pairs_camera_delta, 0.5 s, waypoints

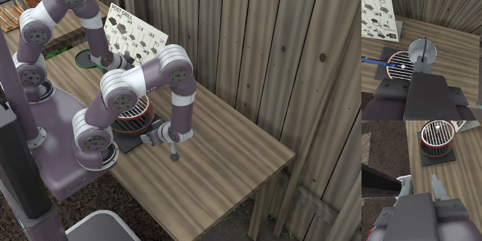R -109 51 1535, -48 8 87, 75 -47 46, 50. L -169 -185 1673, 48 18 86, 69 53 -49, 3. Base. Camera 1427, 0 -69 -73

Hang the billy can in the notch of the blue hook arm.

R: position x=-1 y=+0 z=+0 rotation rx=+0.0 ry=-0.1 rz=+0.1 | L: position x=-61 y=+21 z=+16 rotation rx=-0.4 ry=+1.5 rz=+0.9 grip=-3 | base forward=+0 left=+0 turn_left=+0.0
